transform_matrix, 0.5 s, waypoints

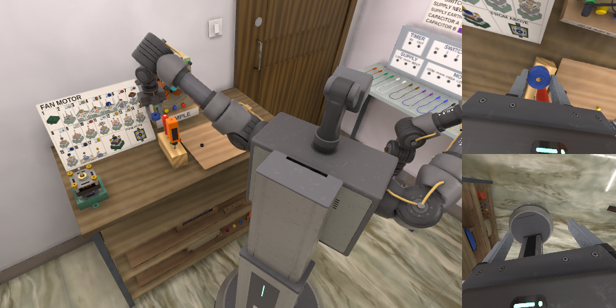R 342 -180 914, 0 0 -100, 0 -100 0, 110. L 112 769 992, 1 0 -100, 94 -34 1, 43. Base. Camera -587 -133 1762, 61 42 -67, 58 -81 2
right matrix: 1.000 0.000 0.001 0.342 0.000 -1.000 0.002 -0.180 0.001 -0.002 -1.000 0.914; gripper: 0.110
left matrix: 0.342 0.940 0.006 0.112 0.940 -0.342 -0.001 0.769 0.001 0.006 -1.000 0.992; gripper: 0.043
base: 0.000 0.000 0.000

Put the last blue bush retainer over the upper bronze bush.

right matrix: 1.000 0.000 0.001 0.342 0.000 -1.000 0.003 -0.180 0.001 -0.003 -1.000 0.914
left matrix: 0.342 0.940 0.002 -0.081 0.940 -0.342 -0.001 0.774 0.000 0.002 -1.000 1.025; gripper: 0.032
